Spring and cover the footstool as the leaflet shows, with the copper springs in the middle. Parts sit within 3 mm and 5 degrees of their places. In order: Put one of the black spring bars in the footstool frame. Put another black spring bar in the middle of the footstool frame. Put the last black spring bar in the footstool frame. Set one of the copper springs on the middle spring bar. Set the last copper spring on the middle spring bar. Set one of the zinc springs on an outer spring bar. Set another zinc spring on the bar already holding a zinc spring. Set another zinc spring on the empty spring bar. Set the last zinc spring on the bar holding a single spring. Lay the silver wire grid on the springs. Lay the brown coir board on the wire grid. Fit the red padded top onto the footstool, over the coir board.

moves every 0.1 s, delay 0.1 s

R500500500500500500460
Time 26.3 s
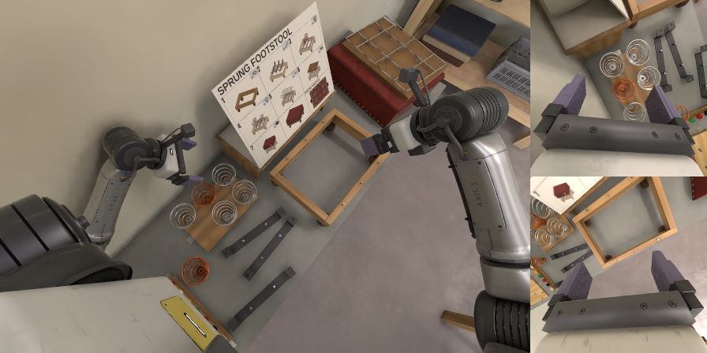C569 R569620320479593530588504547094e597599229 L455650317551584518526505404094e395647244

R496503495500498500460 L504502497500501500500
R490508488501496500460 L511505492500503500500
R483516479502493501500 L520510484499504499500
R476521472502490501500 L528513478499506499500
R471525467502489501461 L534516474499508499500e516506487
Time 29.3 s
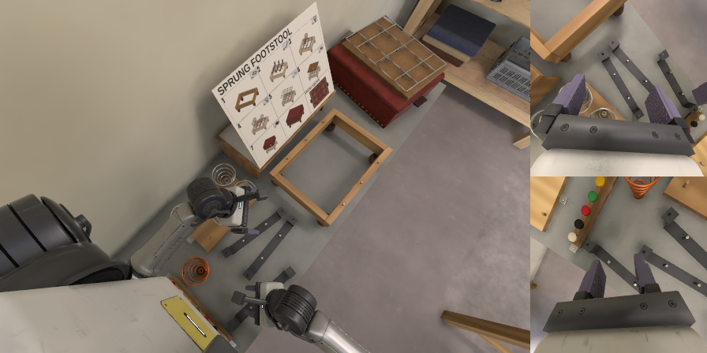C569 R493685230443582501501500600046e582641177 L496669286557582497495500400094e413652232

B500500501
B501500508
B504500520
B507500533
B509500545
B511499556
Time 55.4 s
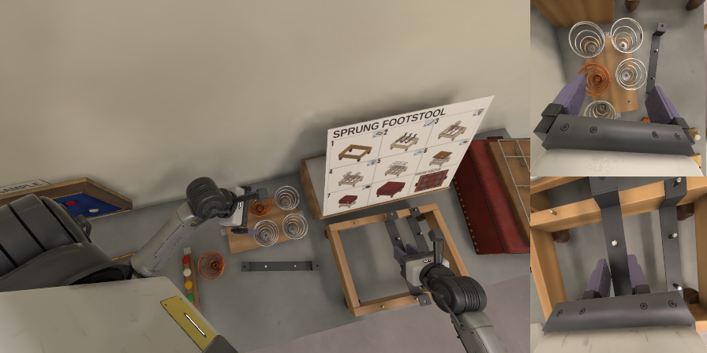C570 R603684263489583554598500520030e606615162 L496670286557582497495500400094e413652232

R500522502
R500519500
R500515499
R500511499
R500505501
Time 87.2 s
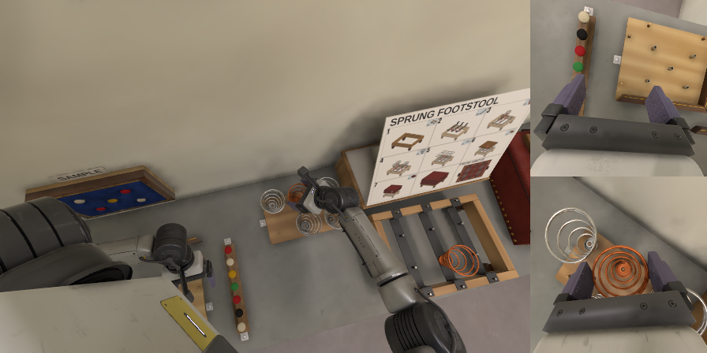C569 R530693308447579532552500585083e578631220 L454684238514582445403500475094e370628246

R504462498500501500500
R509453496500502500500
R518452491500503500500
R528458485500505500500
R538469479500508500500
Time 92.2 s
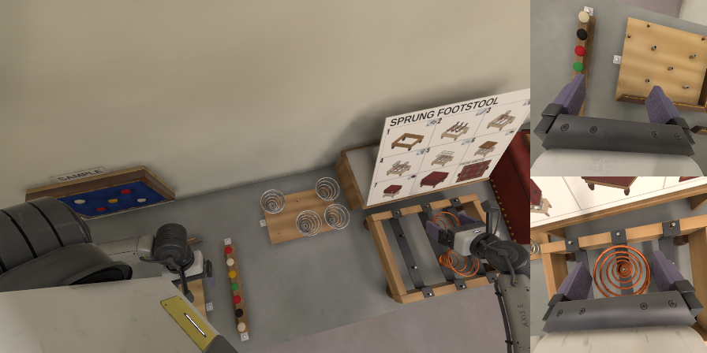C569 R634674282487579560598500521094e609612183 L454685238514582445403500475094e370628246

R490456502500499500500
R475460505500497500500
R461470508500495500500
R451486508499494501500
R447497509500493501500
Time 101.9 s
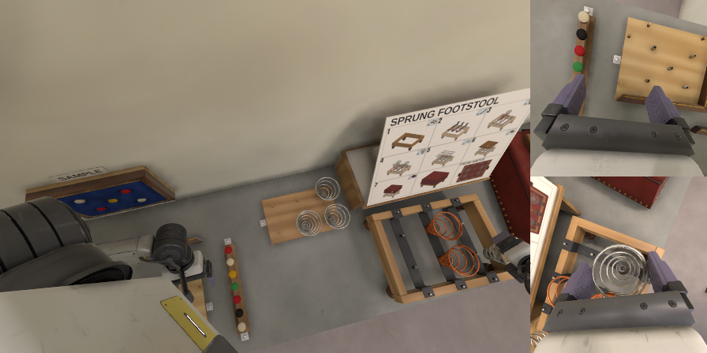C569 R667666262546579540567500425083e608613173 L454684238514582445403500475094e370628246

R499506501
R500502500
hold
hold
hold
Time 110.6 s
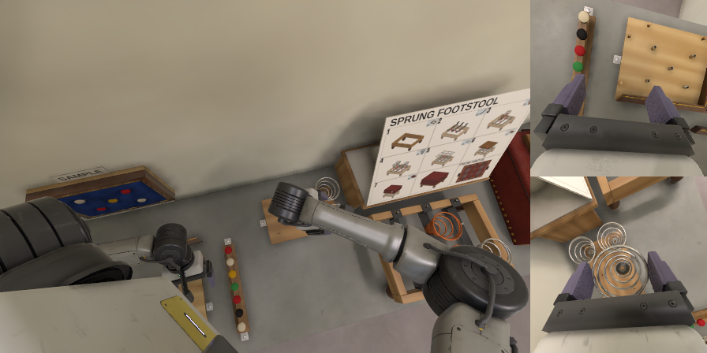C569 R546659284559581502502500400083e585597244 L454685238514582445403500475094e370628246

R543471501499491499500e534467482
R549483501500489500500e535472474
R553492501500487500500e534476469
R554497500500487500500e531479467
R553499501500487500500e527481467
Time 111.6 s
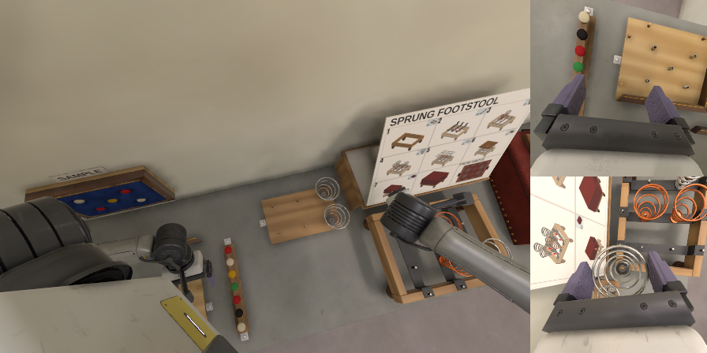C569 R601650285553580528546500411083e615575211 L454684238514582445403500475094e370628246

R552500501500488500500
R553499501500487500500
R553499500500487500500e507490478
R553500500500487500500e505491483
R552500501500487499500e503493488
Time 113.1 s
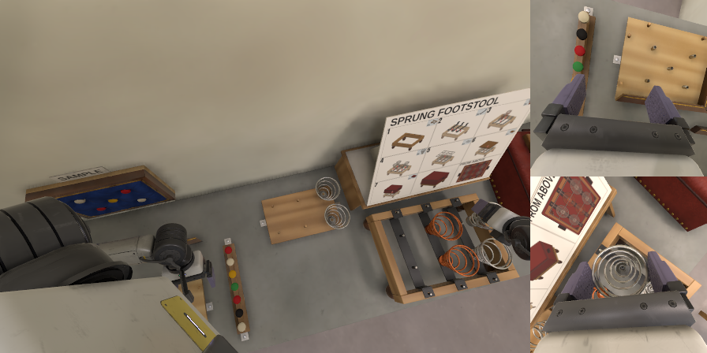C569 R661667286533580550584500445083e616583203 L454684238514582445403500475094e370628246

R500507500
hold
hold
R499507500
R499514499
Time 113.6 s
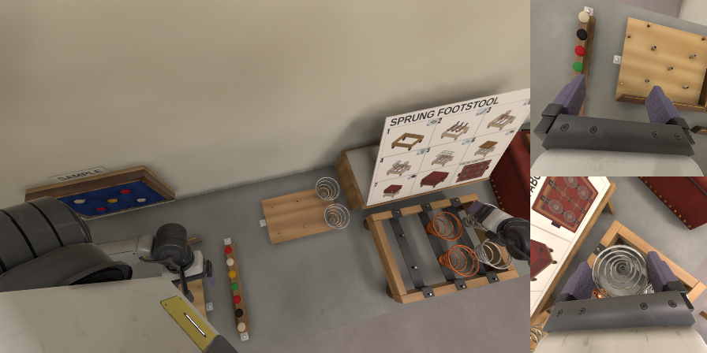C569 R661670286533580550584500445083e615585204 L454684238514582445403500475094e370628246

R499516499
R500514500
R500512500
R500510500
R500505500
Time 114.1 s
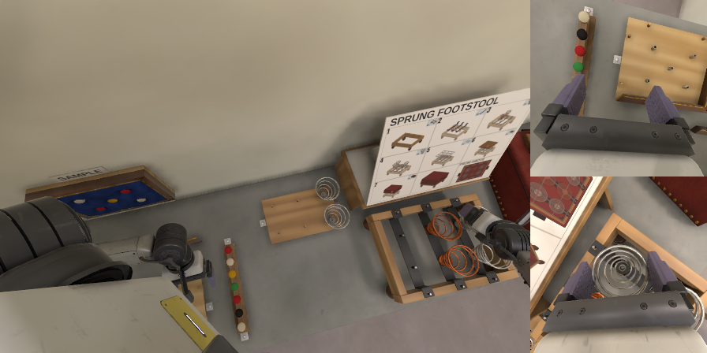C569 R661677286533580550584500445083e613591206 L454684238514582445403500476094e370628246

hold
hold
hold
R500502499500500500512
hold
hold
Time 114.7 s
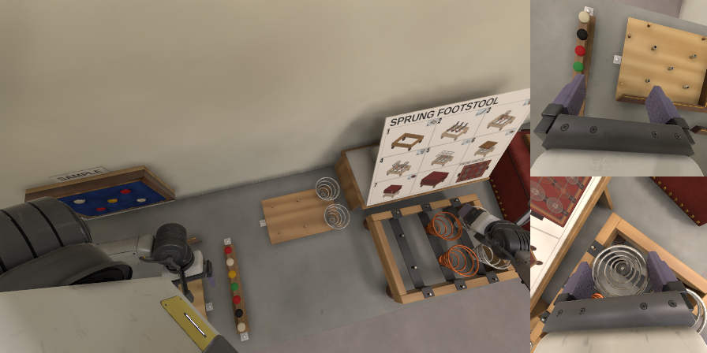C569 R661677286533580550584500445083e613591206 L454684238514582445403500475094e370628246

hold
hold
R500499501
hold
hold
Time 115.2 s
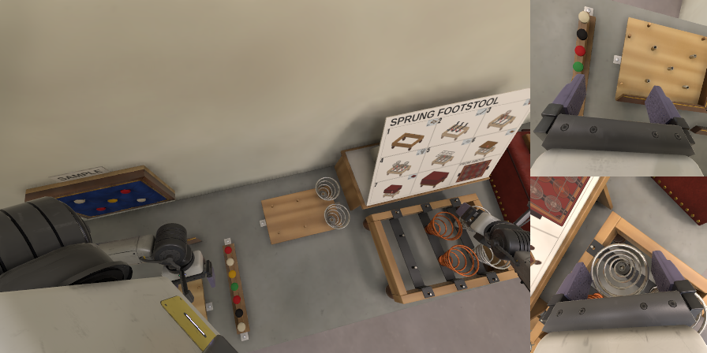C569 R661677286533580550584500445094e613591206 L454684238514582445403500475094e370628246

hold
R500489500
R499477500
R495463500e512468488
R487457499500499500500e513463484
R473461499500497500500
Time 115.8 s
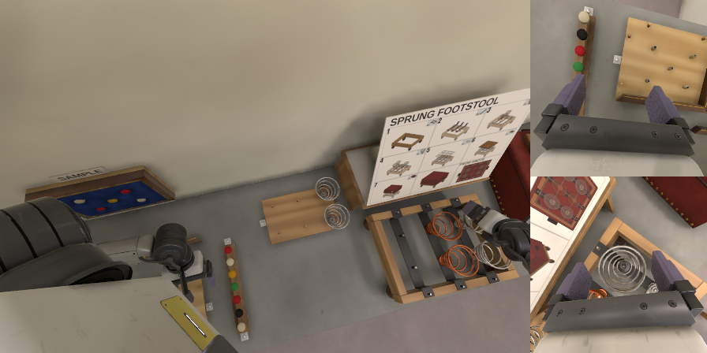C569 R659666286533580550584500446094e617579201 L454684238514582445403500475094e370628246

R459471498500496501500
R449481498500496501500
R446487498500496500500
R445490500500495500500
R445492503500495500500e500500497
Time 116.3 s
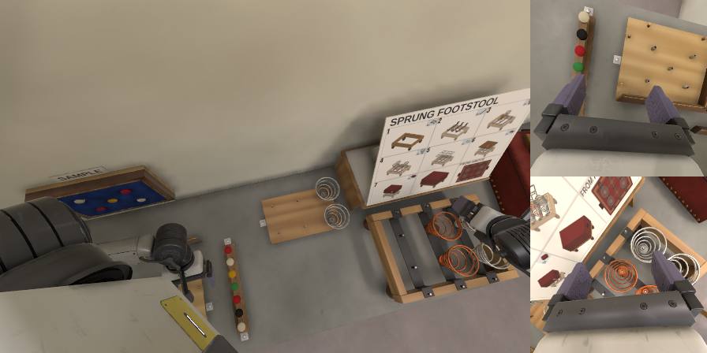C569 R635653285529580553588500452094e620574190 L454684238514582445403500476094e370628246

R445492507500495500500e499500506
R445492511501495500500e498501513
R447492514500496500500
R448491517500496501500
R449492521500496501500e493504528
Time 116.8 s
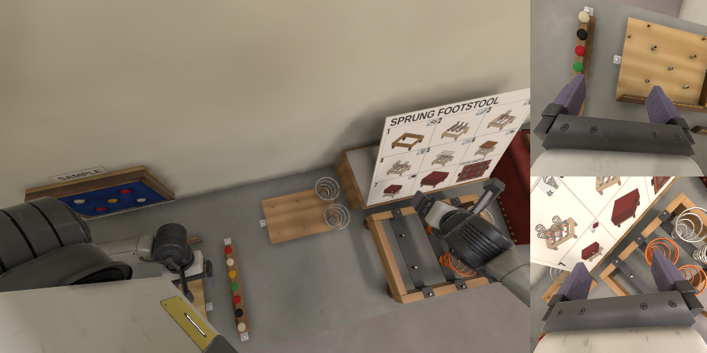C570 R606648290525579555591499459094e619574197 L454684238514582445403500475094e370628246

R450493523500496500500e491502533
R450493525501496500500e488502537
R451493526501496500500e486503537
R452495527500496500500e483503539
R453500527500496500500e480507539
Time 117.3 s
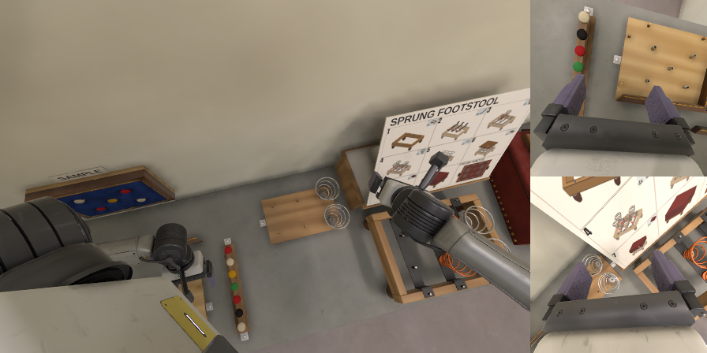C569 R579644303521579558594500466094e612576217 L454684238514582445403500476094e370628246

R455511526500496500500e477513538
R459523523500497500500e475521534
R469537517500498500500e477529524
R480546511e479534515
R491551505e483534507
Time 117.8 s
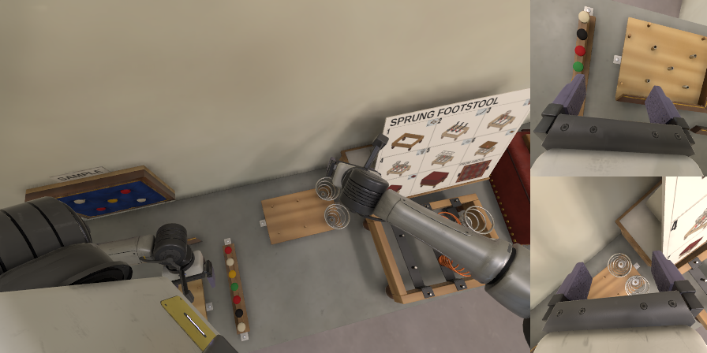C569 R558656315518579558596500471094e599589233 L454684238514582445403500476094e370628246

R497551501e486533501
R500544499501499500500e488529499
R501535499e490522498
R501525500500500500500
R500516500
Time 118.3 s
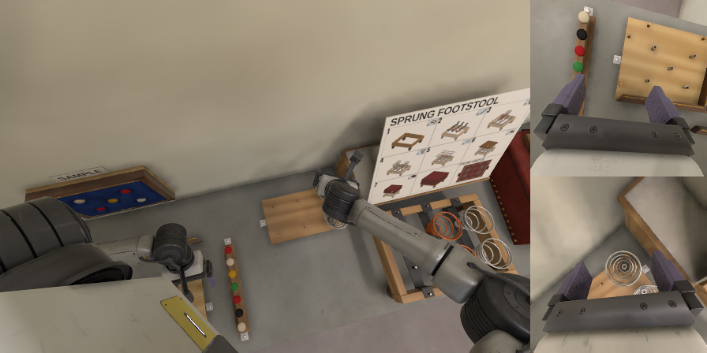C569 R556680316518579559596500472094e592603233 L454684238514582445403500476094e370628246

R500508500
hold
hold
hold
R500508499
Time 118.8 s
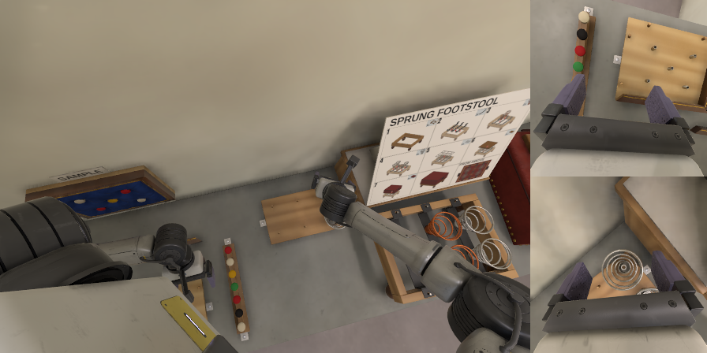C569 R556683316518579559596500471094e591604233 L454685238514582445403500475094e370628246

R500518499
R500524499
R500523500
R500518500e492509501
R500512500
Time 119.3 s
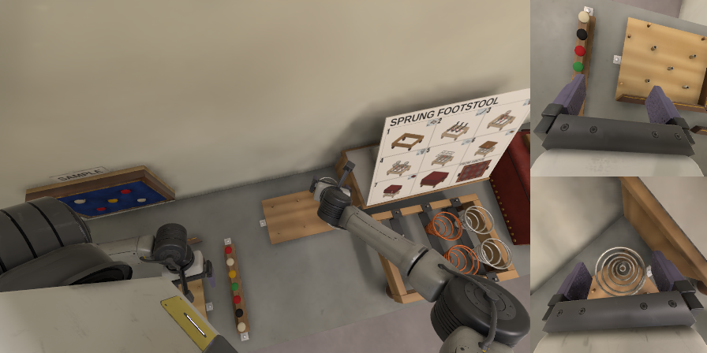C569 R556693315518579559596500471094e587611233 L454685238514582445403500476094e370628246

R500506500
hold
hold
R500500500500500500460
R501500500500500500460
R500500500500500500460
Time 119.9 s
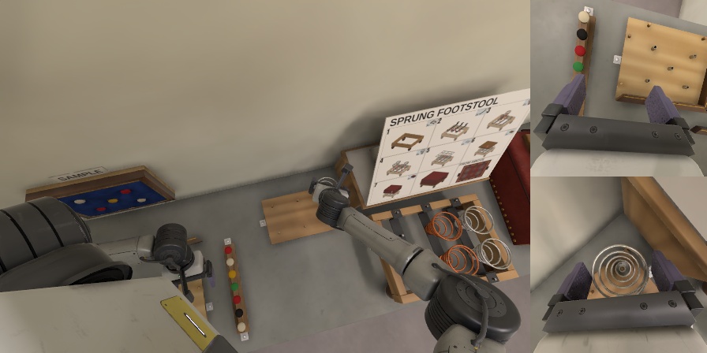C569 R556695315518579559596500472094e586612233 L454685238514582445403500475094e370628246

hold
R500500500500500500460
R500500500500500500490
R500500500500500500490
R500500500500500500490
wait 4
R500489500
R500476500
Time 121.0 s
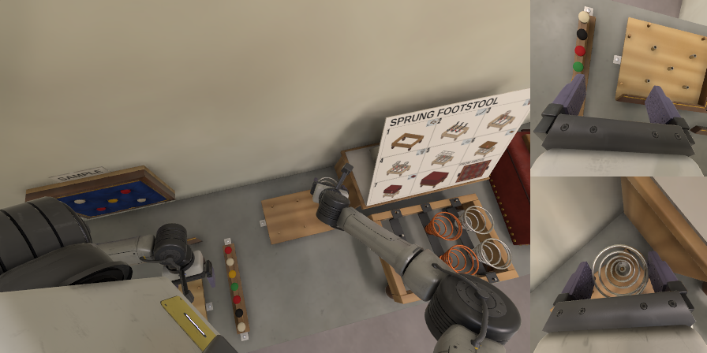C569 R556693315518579559596500471083e587611233 L454685238514582445403500475094e370628246

R501461501e517475501
R502452499e520468501
R505447495500502500500e522466497
R509447489500505500500e522468492
R515452479500508500500e524472484
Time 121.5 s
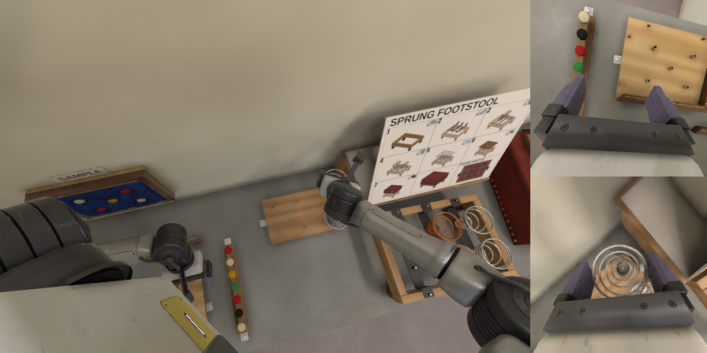C569 R558668313520579558595500468083e598595231 L454684238514582445403500475094e370628246

R522461470500512500500e525477477
R528473462500515500500e524485470
R532483457500517500500e522493465
R534491454500519500500e520497462
R535496453500519500500e517499462
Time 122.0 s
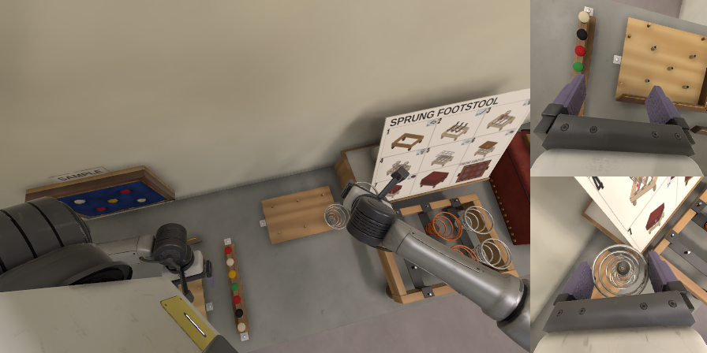C569 R573654292535579551582500443083e610588215 L454684238514582445403500475094e370628246

R534498455500519500500e515498463
R534498457499520500500e512499465
R533498461499520500500e510499467
R532498465500519500500e507499470
R530498468500519500500e506498473
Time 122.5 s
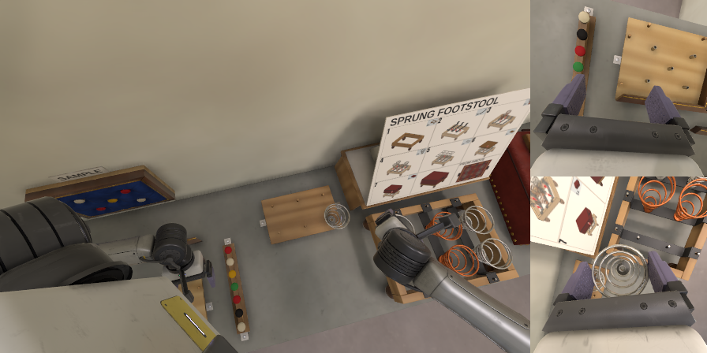C569 R591653270550579535557500418083e617587196 L454684238514582445403500475094e370628246

R529497472500520500500e505498476
R528497476500520499500e503499482
R528497479500519499500e502498485
R527498481499519500500e502497488
R526499483500519500500
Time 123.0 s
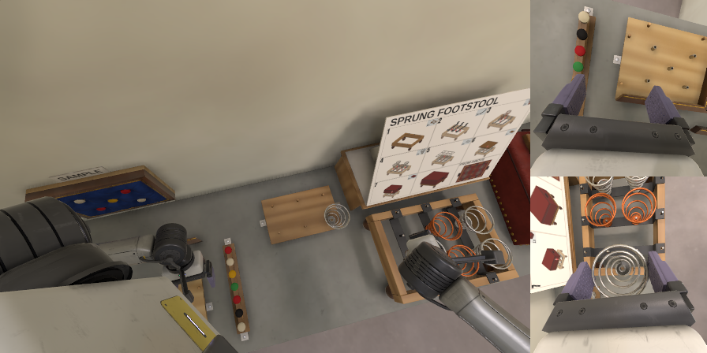C569 R607652257560579514524500403083e619586186 L454684238514582445403500475094e370628246

R526502484500519500500
R524508485500518500500
R518520489500514500500
R511530493500509500500
R505530497500504500500e496512506
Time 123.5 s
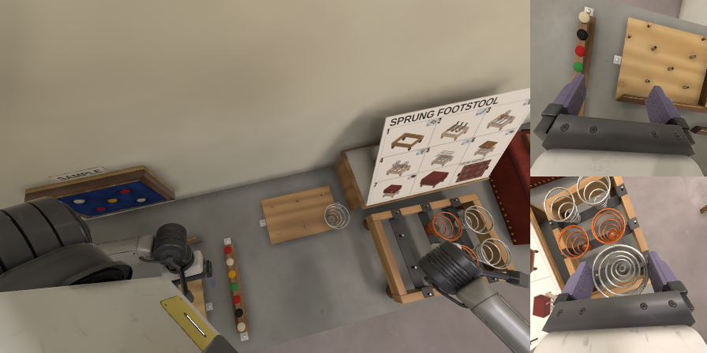C569 R618659250561579497495500400083e618590183 L454684238514582445403500475094e370628246

R501524499
R500517500
R499513500
R500506500
R500502500
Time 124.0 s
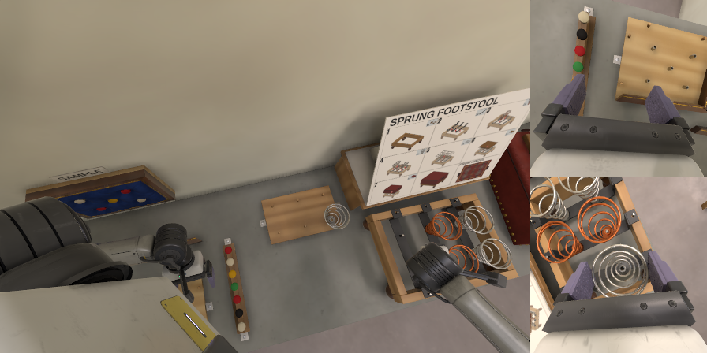C569 R618669250561579497494500400083e617594185 L454685238514582445403500475094e370628246

hold
hold
hold
R501506501
R501514502
R500516502
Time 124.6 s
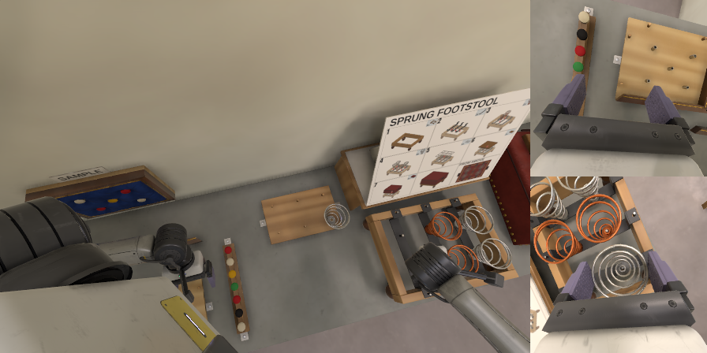C569 R618672250561579497494500400083e616596185 L454685238514582445403500475094e370628246

R499513501
R500511500
R500510499
R500506500
hold
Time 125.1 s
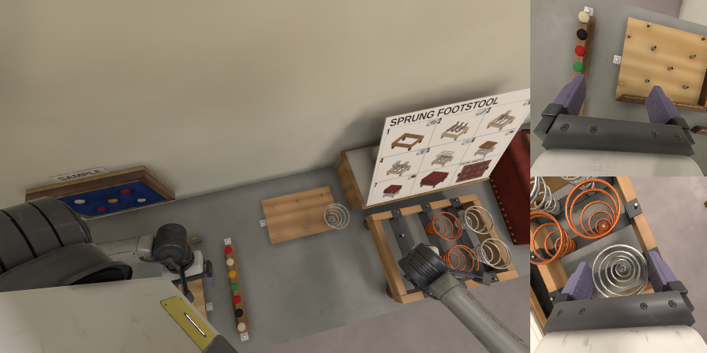C569 R618677251561579496494500400083e615599187 L454685238514582445403500476094e370628246

R500501500
hold
R500501500500500500511
hold
hold
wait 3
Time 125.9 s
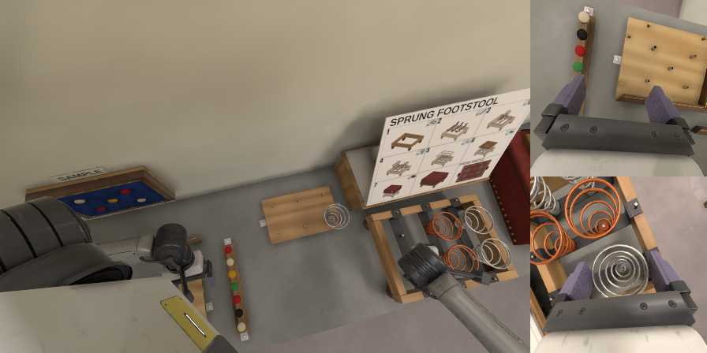C569 R618677251561579496494500400094e615599187 L454685238514582445403500475094e370628246

hold
hold
R500490500
R499478501e505488497
R496466503e507482498
R490461507500499500500e506482501
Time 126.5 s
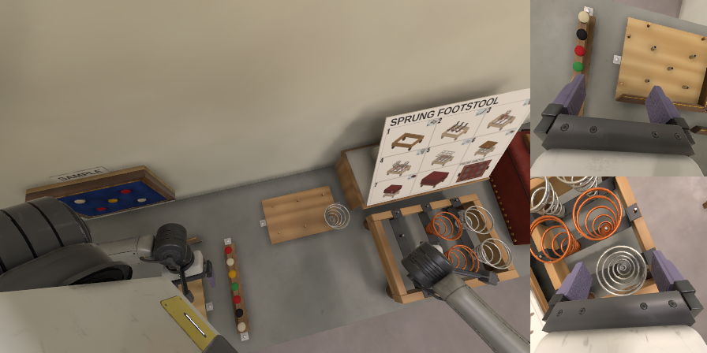C569 R617669251561579496494500400094e616594186 L454684238514582445403500475094e370628246

R478469517500496500500e502489513
R466482526500494500500
R458494531500494500500
R457503531500494501500
R458507531500494501500e485512540
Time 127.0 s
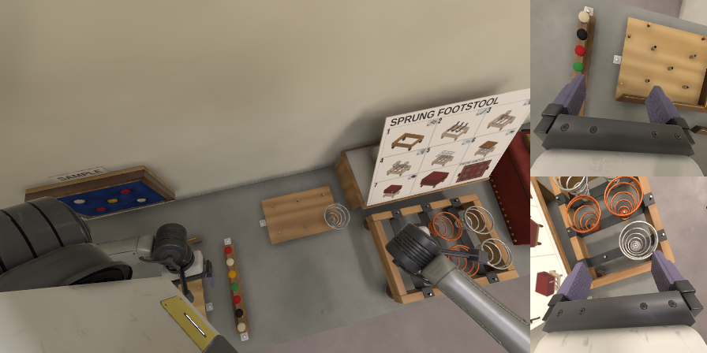C569 R599660264561579503504500400094e614595199 L454684238514582445403500476094e370628246

R458507531500493500500
R457506532500493500500e480510541
R457507531500493501500e478502544
R457508531500493501500e476501544
R460511530500494500500e473508538
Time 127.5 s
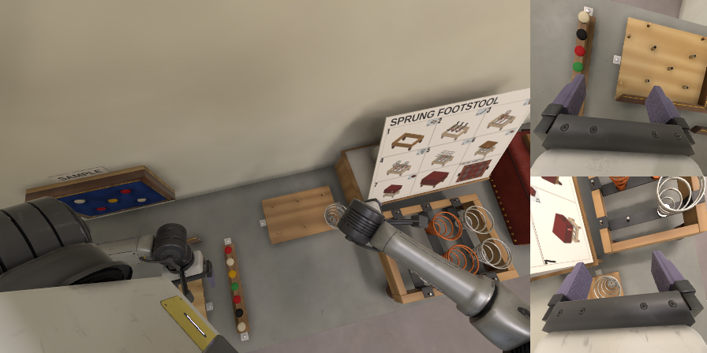C569 R576664281560580510517500401094e603598222 L454684238514582445403500476094e370628246

R465520525500495500500e472516529
R472529519500496500500e474519521
R483533511500497500500
R493530506
R499523501
